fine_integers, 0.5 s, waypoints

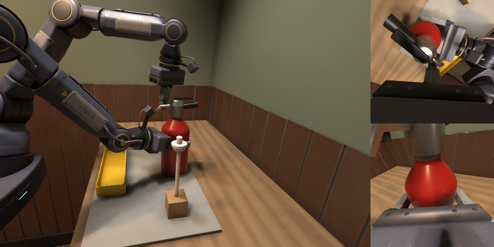R 591 243 127, 74 62 -26, 64 -77 0, 93. L 538 252 244, -15 5 -99, -67 -74 6, 0. Base. Camera 597 -402 412, 3 94 -33, 100 -1 6
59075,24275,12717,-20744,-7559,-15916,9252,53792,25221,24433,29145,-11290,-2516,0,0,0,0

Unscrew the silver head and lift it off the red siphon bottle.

59089,24195,12766,-20815,-7450,-15833,8200,62309,20229,24581,26815,-15380,2541,0,-20,2,1
